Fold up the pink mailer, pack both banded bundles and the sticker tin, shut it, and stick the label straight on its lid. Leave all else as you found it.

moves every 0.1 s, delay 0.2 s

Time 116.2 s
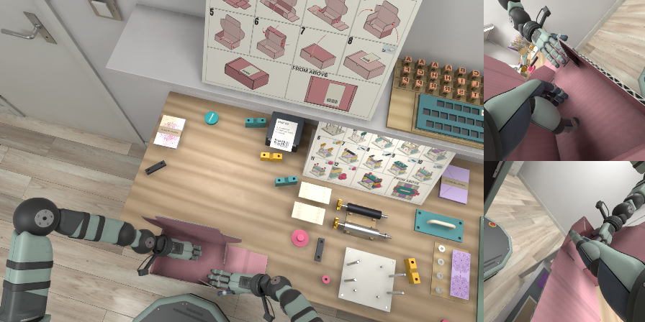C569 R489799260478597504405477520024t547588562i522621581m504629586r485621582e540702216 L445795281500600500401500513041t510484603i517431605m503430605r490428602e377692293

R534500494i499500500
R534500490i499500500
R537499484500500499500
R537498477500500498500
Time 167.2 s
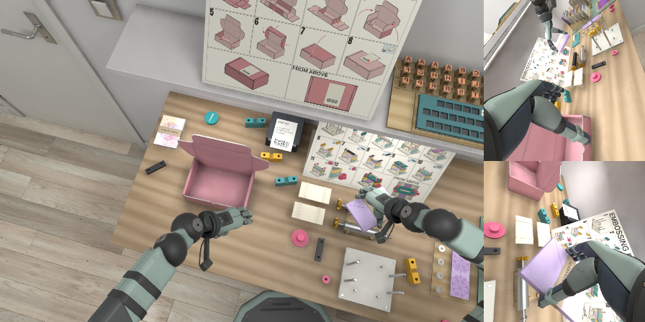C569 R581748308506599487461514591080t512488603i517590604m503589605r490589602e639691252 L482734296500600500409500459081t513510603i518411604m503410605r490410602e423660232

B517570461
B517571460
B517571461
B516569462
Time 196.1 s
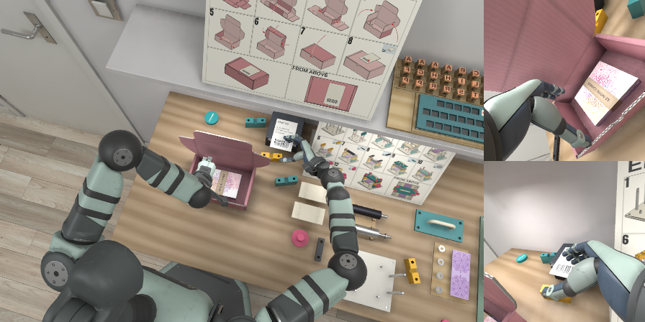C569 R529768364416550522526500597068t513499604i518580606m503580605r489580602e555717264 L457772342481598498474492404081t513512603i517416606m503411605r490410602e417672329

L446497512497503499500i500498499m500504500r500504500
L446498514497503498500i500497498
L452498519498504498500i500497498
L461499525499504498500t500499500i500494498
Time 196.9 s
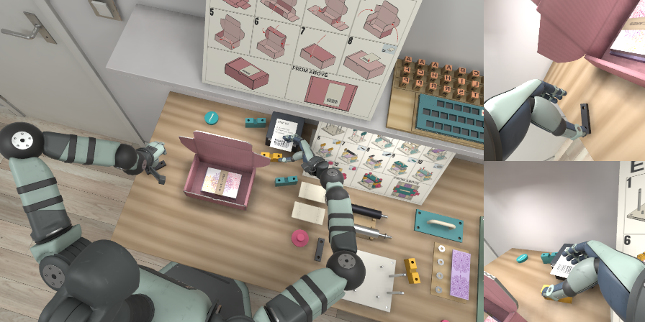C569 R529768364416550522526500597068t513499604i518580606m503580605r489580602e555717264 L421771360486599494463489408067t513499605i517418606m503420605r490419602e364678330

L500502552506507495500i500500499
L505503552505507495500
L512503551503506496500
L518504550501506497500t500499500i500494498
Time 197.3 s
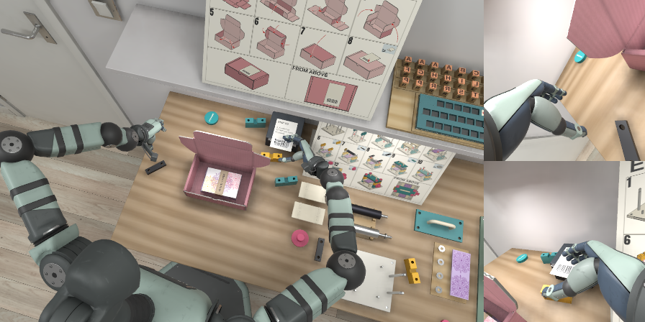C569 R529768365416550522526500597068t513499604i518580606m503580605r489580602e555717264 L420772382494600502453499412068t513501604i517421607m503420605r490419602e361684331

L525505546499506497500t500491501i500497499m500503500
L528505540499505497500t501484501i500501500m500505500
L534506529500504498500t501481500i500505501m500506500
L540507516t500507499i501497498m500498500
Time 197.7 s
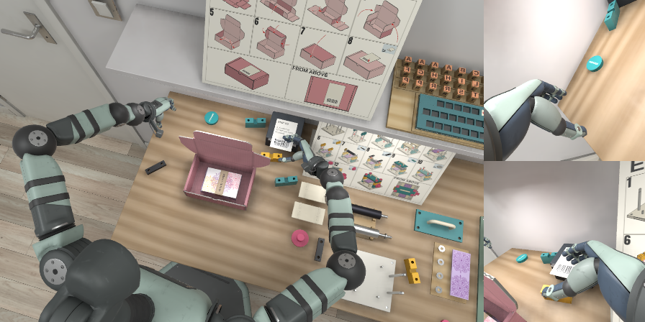C569 R529768365416550522526500597068t513499604i518580606m503580605r489580602e555717264 L429775403499600503446501416064t513497605i517420607m503421605r490419602e376690338

L547507505500501499500i501496498e540519508
Re498505501 L552508499500501499500i501494498e542519504
L553509496500501499500i500496498
L551508495500501499500i500496498
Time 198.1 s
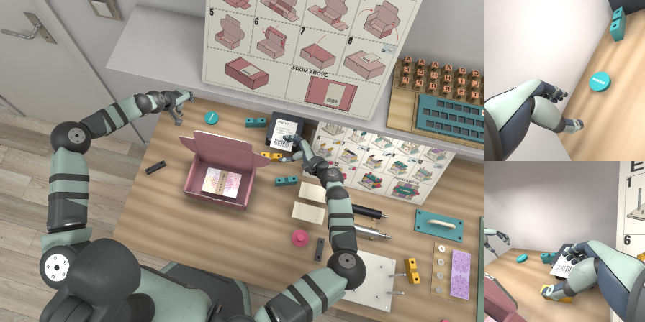C569 R529768365416550522526500597068t513499604i518580606m503580605r489580602e555717264 L447778409501600502443502418063t513497605i518423608m503421605r490419602e393696342

L532505496i500497498
L511501497i500497498
L499499499501500500500i500497498
Li500496498
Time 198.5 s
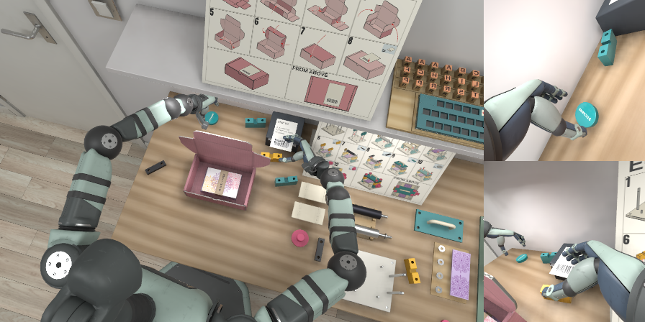C569 R530768365416550522526500597068t513499604i518580606m503580605r489580602e555718263 L465782408501600502442502419067t513501604i517423607m503420605r490419602e405701341

Li500496498
Li500496498
L499502499i500497498
L496516499i500497498
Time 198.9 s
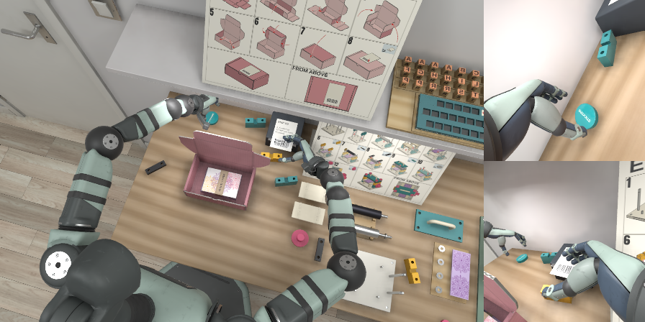C569 R530768365416550522526500597068t513499604i518580606m503580605r489580602e555718263 L464782408501600502442502419067t513501604i517423607m503420605r490419602e405700341

L494531498i501497498
L495534498i501496498
L498524499i500496498
L499512499i500496498
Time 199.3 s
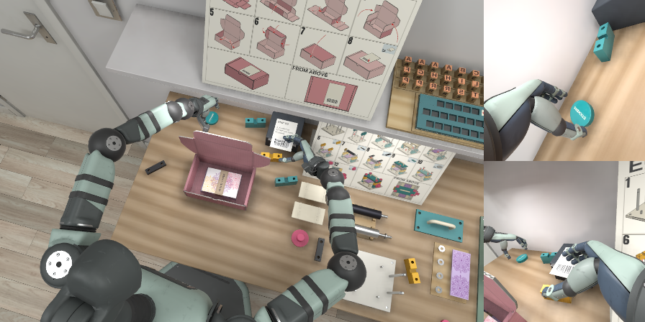C569 R530768364416550522526500597068t513499604i518580606m503580605r489580602e555718263 L463791408501600502442502419067t513501604i517423608m503420605r490419602e407707341

Li500496498
Li500496498
Li500496498
Li500497498
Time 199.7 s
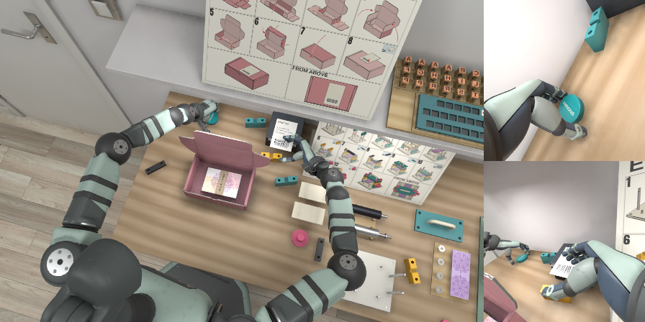C569 R530768364416550522526500597068t513499604i518580606m503580605r489580602e555718263 L463795408501600502442502419067t513501604i517423607m503420605r490419602e407710341

Li500497498
Lt500495500i501493498m500504500r500504500
Lt500494500i501494498m500505500r500506500
Lt500494500m500505500
Lt500494500i500496498m500505500r500505500
Lt500494500m500505500r500505500
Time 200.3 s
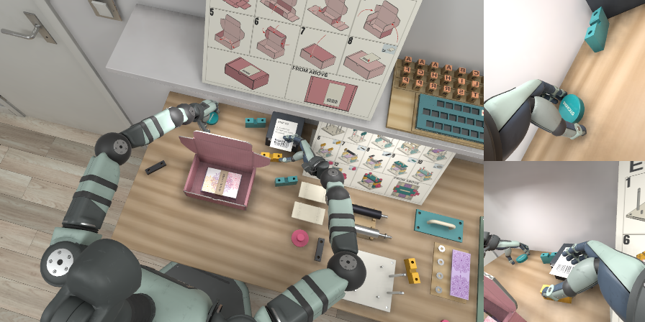C569 R530768365416550522526500597068t513499604i518580606m503580605r489580602e555718263 L463795408501600502442502419062t513497604i518421607m503424605r490423602e407710341

Lt500495500i500496498m500505500r500505500
L499500498t500495500i500492498m500505500r500505500
Lt500495500m500505500r500505500
Li500496499m500501500r500496500
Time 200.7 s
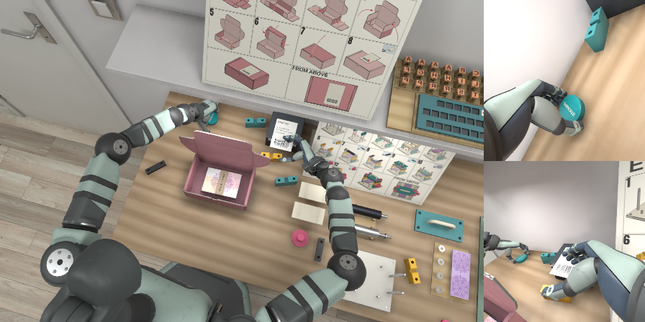C569 R530768365416550522526500597068t513499604i518580606m503580605r489580602e555718263 L463795408501600502442502419054t513492604i517421607m503429605r490429602e407710341

Lt500489499i500504501m500503500
Lt501482498i500509502m500505499
Li500509502m500506499
Lt500484497i500507501m500510498r500501500
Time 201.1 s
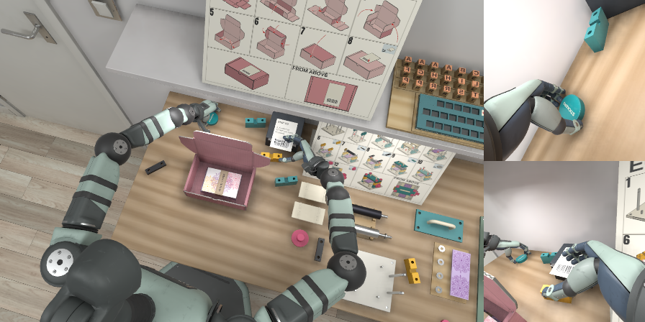C569 R530768364416550522526500597068t513499604i518580606m503580605r489580602e555718263 L463795408501600502442502419053t513489604i517417606m503429605r490427602e407710341

Lm501513498r500502500
Li500504500m501514498
hold
L499499499
L498491497
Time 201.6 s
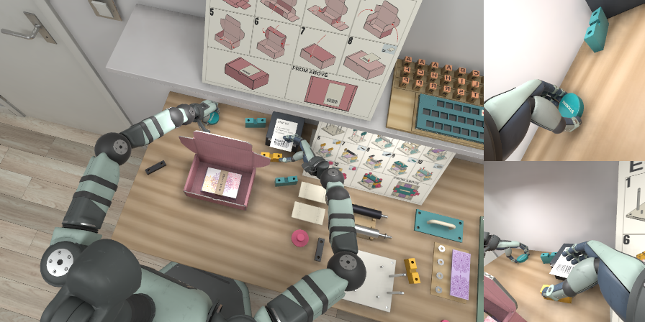C569 R530768365416550522526500597068t513499604i518580606m503580605r489580602e555718263 L463795408501600502442503419047t514485604i518425607m503427605r490428602e407710341

L496477494
L489466494
L477465496
L464470500e465480500
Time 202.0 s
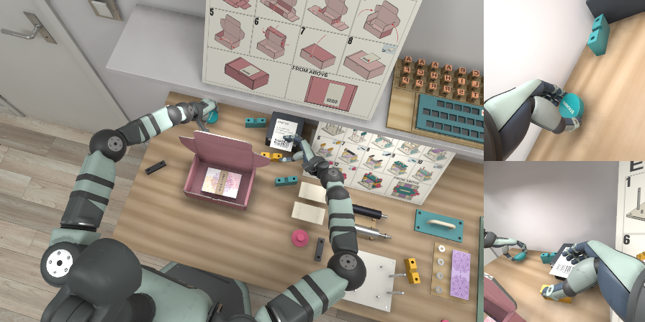C569 R530768365416550522526500597068t513499604i518580606m503580605r489580602e555718263 L461788406501600502442503419047t514486604i518425607m503427605r490428602e403703342

L453478503e462486499
L448484501t499485497i500502500
L450486495
L456487485
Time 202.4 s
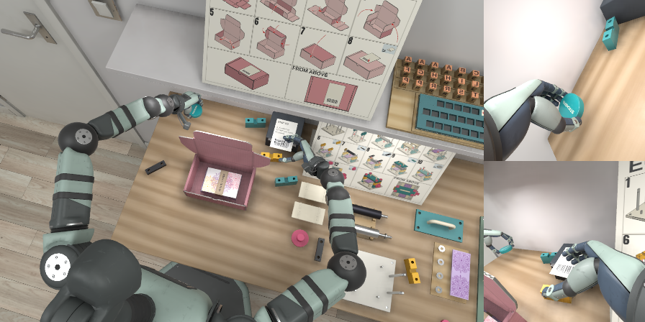C569 R529768365416550522526500597068t513499604i518580606m503580605r489580602e555718263 L444778407501600502442503419047t514486604i518425607m503427605r490428602e386694341

L463490472
L468492461
L473492453
L479493450499499500500e461497480
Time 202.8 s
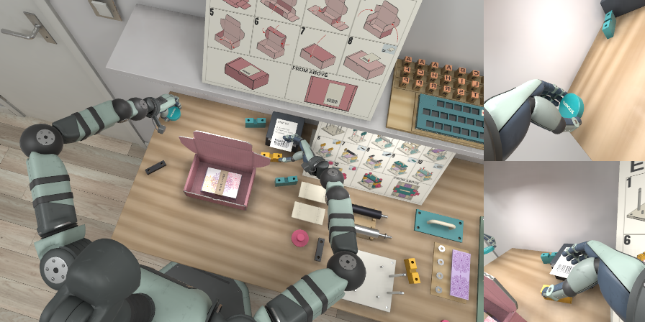C569 R529768365416550522526500597068t513499604i518580606m503580605r489580602e555718263 L427774398501600503442503419047t513486604i518425607m503427605r490428602e368687335

L485495448497499501500e467498481
L491496446495500501500
L498497445493500502500
L503498446491500502500
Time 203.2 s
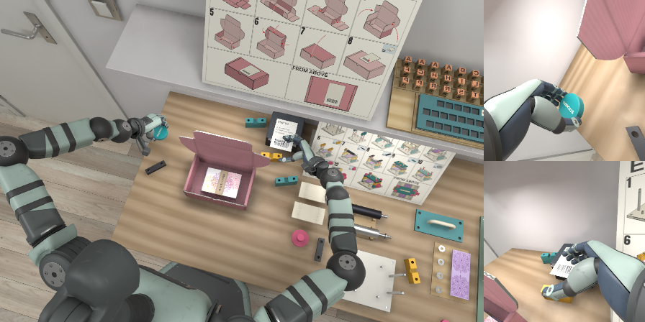C569 R529768365416550522526500597068t513499604i518580606m503580605r489580602e555718264 L420771376501600499442500418047t513486604i518425607m503427605r490428602e352686326

L507497449491500502500
L514498454493500502500
L524499461t498485497i499502500m501513498
L536500471
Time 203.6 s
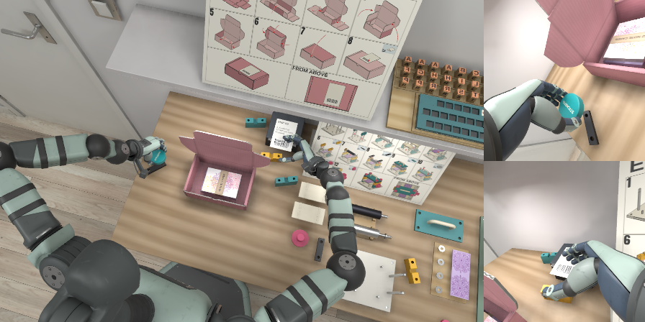C569 R529768365416550522526500597068t513499604i518580606m503580605r489580602e555718264 L422770354498599488443489419047t513486604i518425607m503427605r490428602e352682324

L546501480e555486522
L552501485501500500500e564489521
L554501486502499499500e567492516
L554502486503499499500
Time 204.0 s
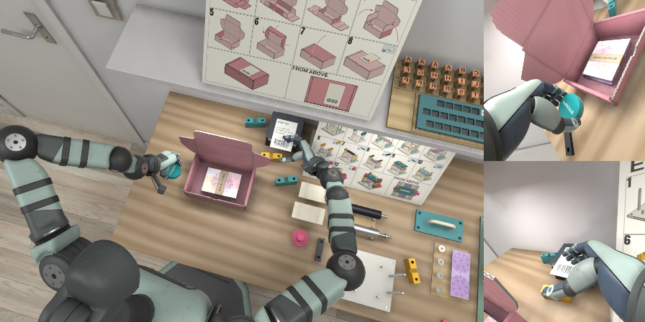C569 R529768365416550522526500597068t513499604i518580606m503580605r489580602e555718264 L440771345497599488443488419047t512486604i517425607m503427605r490428602e373675332

L554504488503500499500
L554508491506500498500
L552513496510500497500
L539512498510500497500
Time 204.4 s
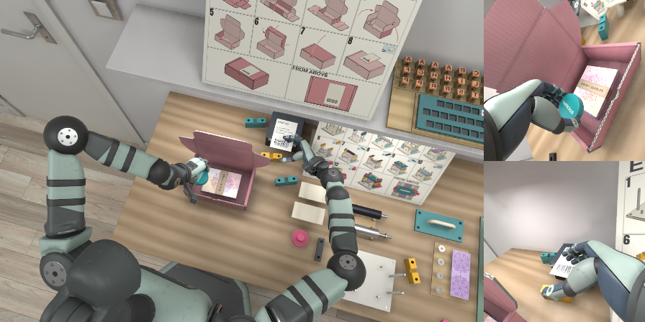C569 R530768364416550522526500597068t513499604i518580606m503580605r489580602e555718264 L463773340499600493443494418047t512486604i517425607m503427605r490428602e403674334

L519506499
hold
hold
hold
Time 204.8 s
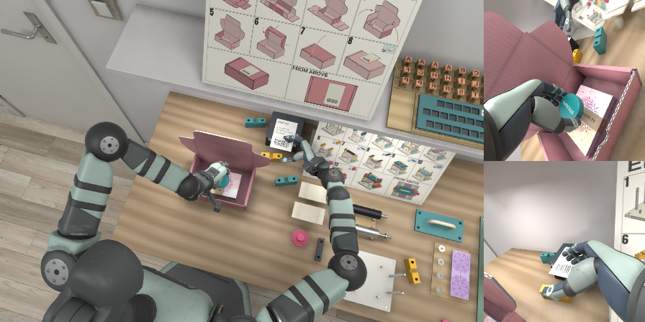C569 R530768364416550522526500597068t513499604i518580606m503580605r489580602e555718264 L474777340501600502443502418047t512486604i517425607m503427605r490428602e416678332

Lt501485498
hold
hold
L499515502
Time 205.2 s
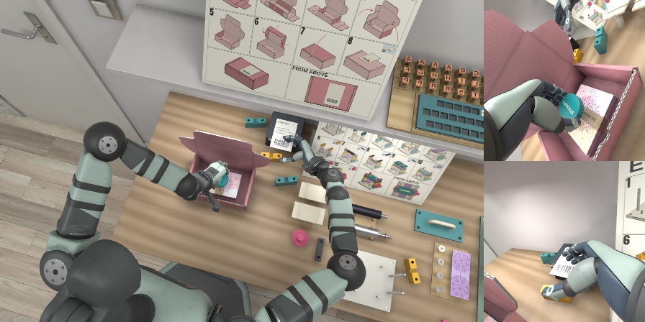C569 R530768364416550522526500597068t513499604i518580606m503580605r489580602e555718264 L474777340501600502443502418047t513486604i517425607m503427605r490428602e416678332

L499530504e505527509
L499531503e504528509
L499521501
L499510499
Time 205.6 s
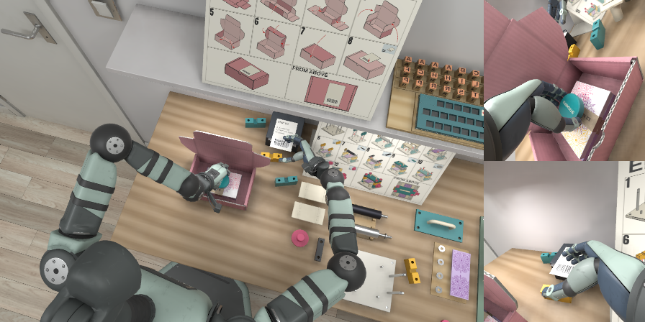C569 R530768365416550522526500597068t513499604i518580606m503580605r489580602e555718264 L474786341501600502443502418047t513486605i517425607m503427605r490428602e417685335

hold
hold
hold
L498500499t499489498m501510498
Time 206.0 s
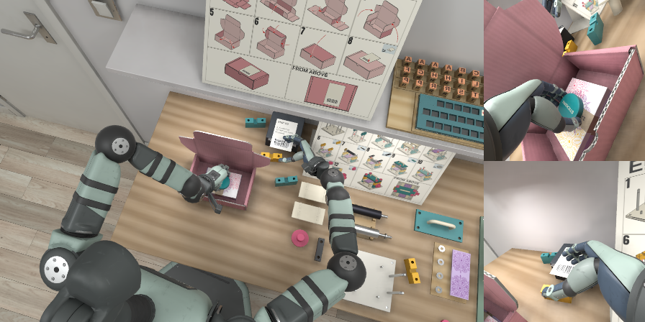C569 R530768364416550522526500597068t513499604i518580606m503580605r489580602e555718264 L474788341502600503443503418047t513486605i517425607m503427605r490428602e418687335

L498499498t500496500i500501500m500504500
Lt500501500i500499500m500499500
Lr500499500
Lt500501500i500499500m500499500r500498500
L498497499500501500500t500501500i500499500
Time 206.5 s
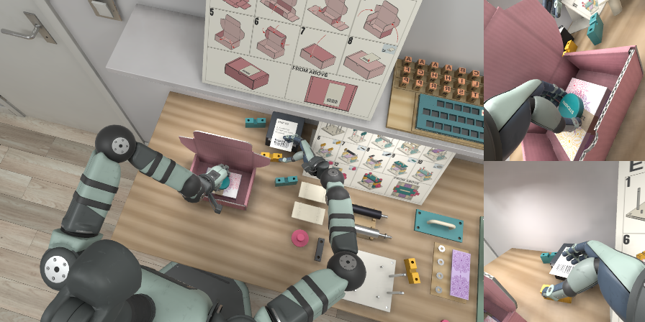C569 R530768364416550522526500597068t513499604i518580606m503580605r489580602e555718264 L474788341501600502443502418050t513487605i517423607m503425605r490428602e418687335

L496487497499505500500t500503500i500497500m500497500r500496500
L493476495498510499500t500508500i500493499m500495500r500495500
L491473494497514499500t500510500i500493499m500496500
L489477495497517500500t500509500i500494499m500499500
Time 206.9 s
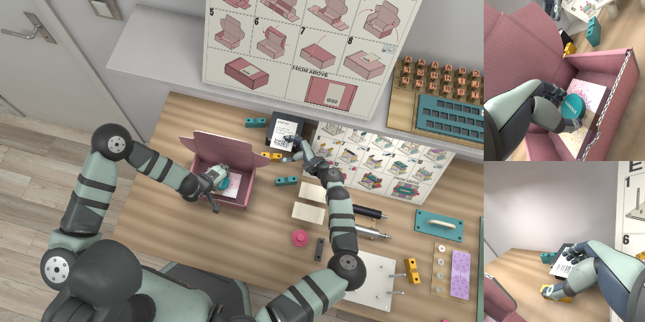C569 R530768365416550522526500597068t513499604i518580606m503580605r489580602e555718264 L473783340501600501437501422056t513490605i517420607m503422605r490424602e413683335

L488483497497518500500t500506500
L488487499497517499500i500499500
L486492502496517499500
L484496505496518500500i500502500
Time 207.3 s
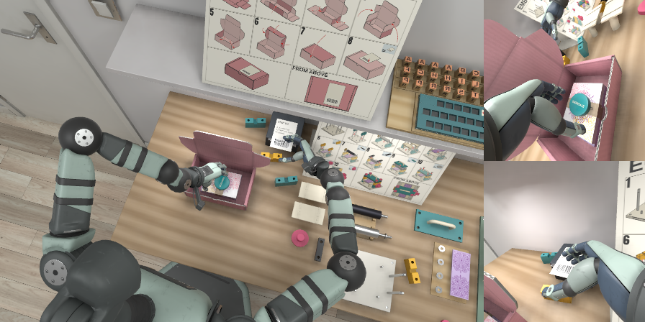C569 R530768364416550522526500597068t513499604i518580606m503580605r489580602e555718264 L468775339502600496420499440069t513499605i517414605m503421605r490422602e398677336

L483498506497518500500i500503500
L483499506497517500500i500501500
L483499505497517499500i500500499
L483498505497518499500i501497499e480507499
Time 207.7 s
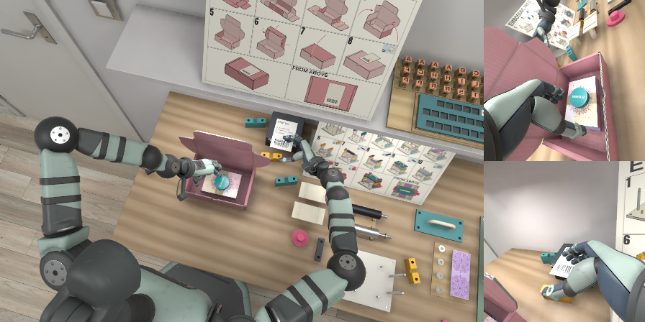C569 R529768365416550522526500597068t513499604i518580606m503580605r489580602e555718264 L462774341500599490408496462066t513500605i517420607m503421605r490422602e384679336

L483499505497518500500i501500499e484507500
L484500506497517500500i501499498
L486503507497516500500i500498498
L488509510497513500500
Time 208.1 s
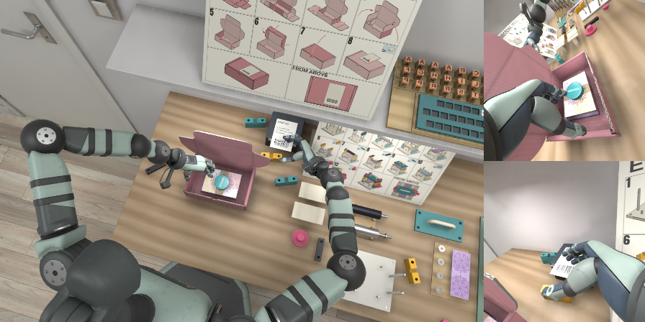C569 R529768365416550522526500597068t513499604i518580606m503580605r489580602e555718264 L455774343498599486401496487066t513500605i518422607m503421605r490422602e377681336

L494521516498508500500i500500499
L500532519
L502531514i500502500
L502525506
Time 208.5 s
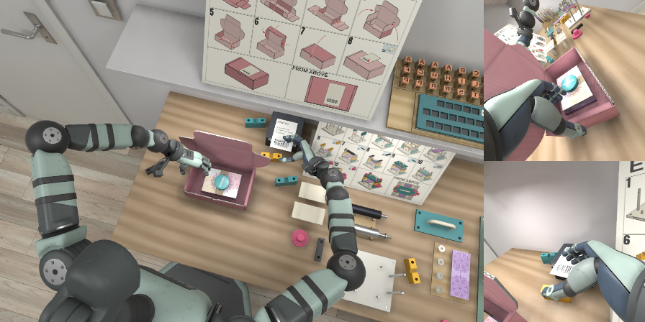C569 R529768364416550522526500597068t513499604i518580606m503580605r489580602e555718264 L452782350496598483400496500066t513500605i518421605m503421605r490422602e380687338

L501520501
L499517500
L496517499
Lm499496503
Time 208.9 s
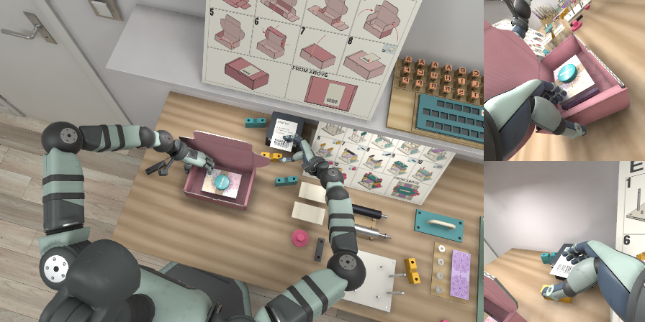C569 R529767364416550522526500597068t513499604i518580606m503580605r489580602e555718264 L454789352498599484400498500064t513500605i518422605m504425603r490422602e383693340

hold
L495514499m499495504
Lm498494504
Lm498493505
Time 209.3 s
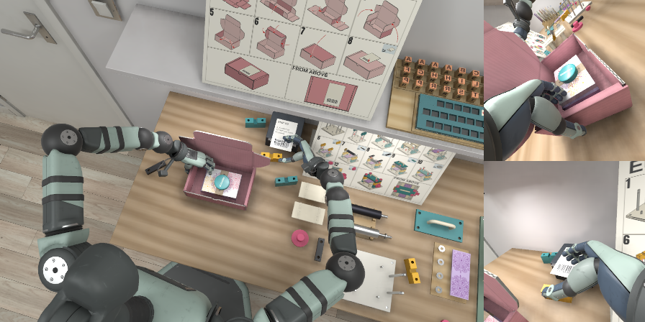C569 R529768364416550522526500597068t513499604i518580606m503580605r489580602e554718264 L455789352500599485400501501063t513500605i518423605m505426602r490422602e383694340

R498499501 Lm497492505
R490498503 Li499499500m497491505
R481496506 Lm497489505
R477495507 Lm496487505
R477495505 Lm496486505
